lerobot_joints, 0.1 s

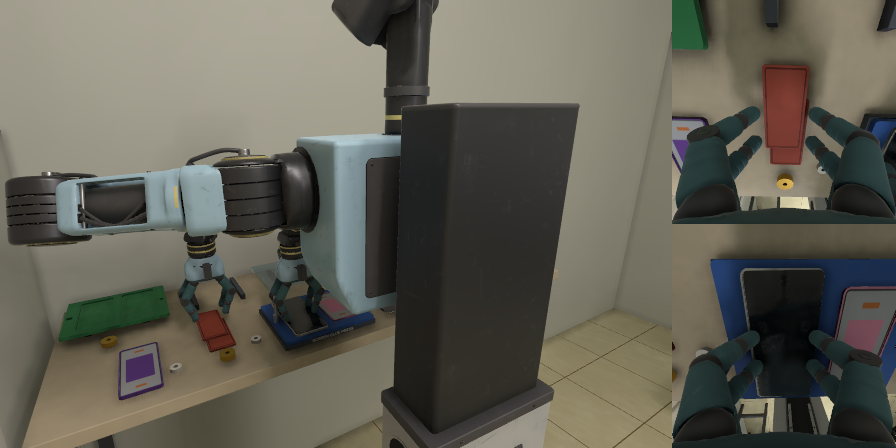R joints 73 1 -95 95 -108 88 3, 332 86 841, 0 -3 -100, 5 -100 3, 51, tips 19 -33 131, 19 34 131, -19 34 131, -19 -33 131. L joints 84 68 -101 116 -100 76 -36, 412 275 850, 0 0 -100, 7 -100 0, 50, tips 19 33 131, 19 -33 131, -19 -33 131, -19 33 131. Torso joints 683. Base. Camera -413 345 1267, 87 -42 -27, -44 -90 -1
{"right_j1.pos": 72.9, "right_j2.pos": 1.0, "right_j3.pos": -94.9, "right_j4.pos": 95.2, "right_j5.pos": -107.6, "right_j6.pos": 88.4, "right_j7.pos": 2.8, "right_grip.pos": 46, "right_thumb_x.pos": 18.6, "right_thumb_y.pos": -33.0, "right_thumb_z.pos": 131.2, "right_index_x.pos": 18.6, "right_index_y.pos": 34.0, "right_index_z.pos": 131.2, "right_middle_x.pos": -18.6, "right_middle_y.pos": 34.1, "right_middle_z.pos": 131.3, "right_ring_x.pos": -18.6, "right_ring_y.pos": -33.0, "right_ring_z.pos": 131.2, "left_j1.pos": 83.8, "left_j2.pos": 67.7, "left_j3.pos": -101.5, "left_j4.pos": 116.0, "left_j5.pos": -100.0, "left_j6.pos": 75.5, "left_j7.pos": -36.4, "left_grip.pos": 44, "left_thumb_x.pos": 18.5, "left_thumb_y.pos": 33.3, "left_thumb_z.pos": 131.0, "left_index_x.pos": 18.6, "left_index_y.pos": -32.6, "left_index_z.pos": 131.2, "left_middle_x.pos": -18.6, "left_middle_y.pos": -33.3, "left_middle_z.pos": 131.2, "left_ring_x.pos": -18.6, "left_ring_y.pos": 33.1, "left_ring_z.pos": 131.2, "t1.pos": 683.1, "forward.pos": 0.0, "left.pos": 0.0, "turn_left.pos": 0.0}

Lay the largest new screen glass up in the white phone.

{"right_j1.pos": 72.7, "right_j2.pos": 1.5, "right_j3.pos": -94.7, "right_j4.pos": 95.9, "right_j5.pos": -107.9, "right_j6.pos": 87.5, "right_j7.pos": 2.9, "right_grip.pos": 32, "right_thumb_x.pos": 18.6, "right_thumb_y.pos": -23.3, "right_thumb_z.pos": 129.6, "right_index_x.pos": 18.6, "right_index_y.pos": 18.9, "right_index_z.pos": 128.3, "right_middle_x.pos": -18.6, "right_middle_y.pos": 19.0, "right_middle_z.pos": 128.4, "right_ring_x.pos": -18.6, "right_ring_y.pos": -18.3, "right_ring_z.pos": 128.3, "left_j1.pos": 83.9, "left_j2.pos": 67.7, "left_j3.pos": -101.5, "left_j4.pos": 115.9, "left_j5.pos": -99.9, "left_j6.pos": 75.6, "left_j7.pos": -36.4, "left_grip.pos": 44, "left_thumb_x.pos": 18.5, "left_thumb_y.pos": 32.8, "left_thumb_z.pos": 130.9, "left_index_x.pos": 18.6, "left_index_y.pos": -32.5, "left_index_z.pos": 131.2, "left_middle_x.pos": -18.6, "left_middle_y.pos": -32.5, "left_middle_z.pos": 131.2, "left_ring_x.pos": -18.6, "left_ring_y.pos": 33.6, "left_ring_z.pos": 131.1, "t1.pos": 683.0, "forward.pos": 0.0, "left.pos": 0.0, "turn_left.pos": 0.0}
